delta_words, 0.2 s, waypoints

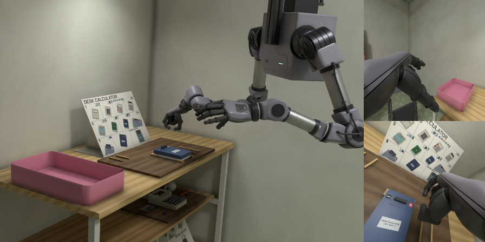R -11 515 2138, -3 100 1, -78 -3 63, 9, tips 15 29 108, 22 63 110, 5 43 74, -11 40 66, -27 38 59. L 114 308 1469, -73 59 34, 66 52 54, 96, tips 15 12 123, 26 -105 124, 5 -106 125, -16 -106 122, -40 -102 103. Base. Camera 1433, 1 21 98, 100 -7 0

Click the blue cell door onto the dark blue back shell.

R right 6 up 6 away 5 tipaway 0 open 1t500500500i500500500m500500500r500500500l500500500 L right 0 tipaway 0 B500500500
